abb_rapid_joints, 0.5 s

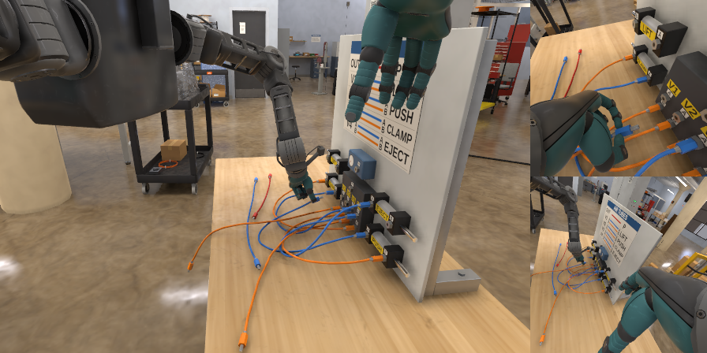R joints 107 62 -94 95 -53 75 148, 511 -243 513, -17 7 -98, 39 92 0, 96, tips 15 -12 123, 21 106 124, 4 106 125, -13 107 122. L joints 70 58 -119 112 -141 75 19, 407 338 82, 46 -13 -88, 37 -87 33, 2, tips 18 -34 107, 24 -57 108, 7 -45 63, -10 -44 56. Torso joints 570. Base. Camera 478 -629 575, -22 90 -38, 97 24 0
T_ROB_R: MoveAbsJ [107.1,62.2,-93.9,94.7,-52.9,74.6,148.1], vmax, fine, tool0;
T_ROB_R: g_MoveTo 96.0;
T_ROB_R: Set_thumb [15.0,-12.1,123.1];
T_ROB_R: Set_index [21.1,105.7,124.2];
T_ROB_R: Set_middle [4.0,106.3,125.3];
T_ROB_R: Set_ring [-12.5,106.7,121.6];
T_ROB_L: MoveAbsJ [69.6,58.3,-118.7,112.3,-140.6,74.9,19.5], vmax, fine, tool0;
T_ROB_L: g_MoveTo 2.0;
T_ROB_L: Set_thumb [17.6,-33.9,106.9];
T_ROB_L: Set_index [23.7,-57.1,108.2];
T_ROB_L: Set_middle [6.7,-44.8,62.7];
T_ROB_L: Set_ring [-9.8,-43.7,55.7];
Set_torso [570.0];
Set_base [0.0,0.0,0.0];

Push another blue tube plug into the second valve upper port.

T_ROB_R: MoveAbsJ [107.1,62.2,-94.0,94.7,-52.9,74.5,148.1], vmax, fine, tool0;
T_ROB_R: Set_thumb [14.9,-12.0,123.1];
T_ROB_L: MoveAbsJ [69.9,54.9,-118.1,101.6,-138.2,67.9,12.4], vmax, fine, tool0;
T_ROB_L: g_MoveTo 0.4;
T_ROB_L: Set_thumb [20.7,-52.4,95.5];
T_ROB_L: Set_index [22.3,-40.6,96.3];
T_ROB_L: Set_middle [6.7,-44.8,62.6];
T_ROB_L: Set_ring [-9.8,-43.7,55.6];
